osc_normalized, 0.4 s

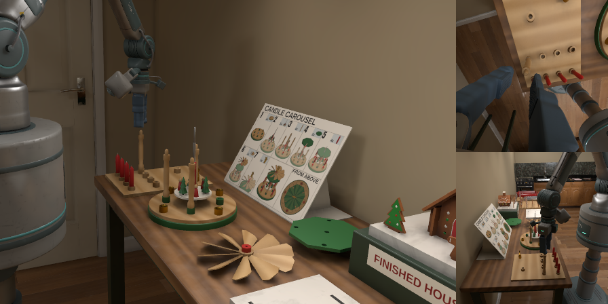R 531 226 177, -1 1 -100, -67 -74 0, 33. Base. Camera -234 -1080 481, 64 72 -25, 75 -66 5

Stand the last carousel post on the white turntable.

[0.001, -0.006, -0.147, 0.000, 0.000, 0.000, 0.26, 0.000, 0.000, 0.000]
